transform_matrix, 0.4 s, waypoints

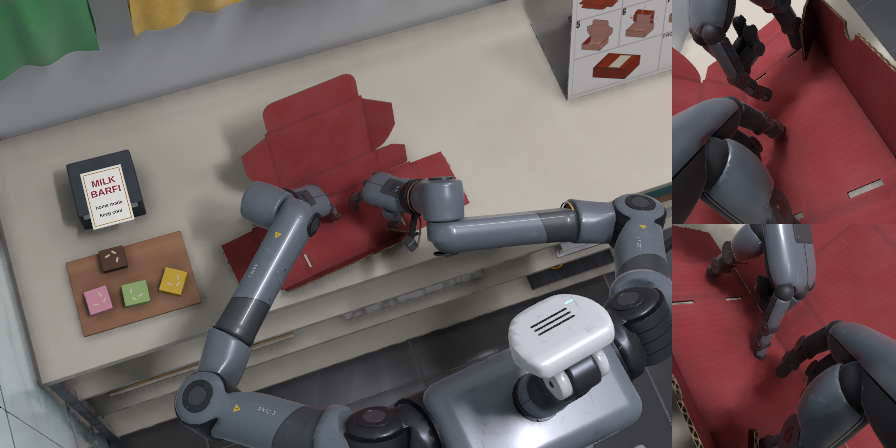R 502 -14 41, 0 0 -100, 86 52 0, 38, tips 16 10 124, 27 84 125, 6 44 75, -13 40 67. L 536 110 18, 0 9 -100, -18 98 9, 72, tips 17 13 122, 29 -108 123, 6 -44 75, -13 -40 67. Base. Camera -21 435 1779, 29 -20 -94, -42 -91 6
right matrix: -0.515 0.857 -0.005 0.502 0.857 0.515 0.000 -0.014 0.003 -0.004 -1.000 0.041; gripper: 0.038; thumb: 0.016 0.010 0.124; index: 0.027 0.084 0.125; middle: 0.006 0.044 0.075; ring: -0.013 0.040 0.067
left matrix: -0.984 -0.178 -0.004 0.536 -0.177 0.980 0.087 0.110 -0.011 0.086 -0.996 0.018; gripper: 0.072; thumb: 0.017 0.013 0.122; index: 0.029 -0.108 0.123; middle: 0.006 -0.044 0.075; ring: -0.013 -0.040 0.067
base: 0.000 0.000 0.000

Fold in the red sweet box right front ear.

right matrix: -0.514 0.858 -0.008 0.497 0.858 0.514 0.001 -0.011 0.005 -0.006 -1.000 0.035; thumb: 0.017 0.010 0.124; ring: -0.013 0.041 0.067
left matrix: -0.983 -0.183 -0.027 0.534 -0.185 0.969 0.166 0.114 -0.004 0.168 -0.986 -0.005; gripper: 0.069; index: 0.029 -0.105 0.123
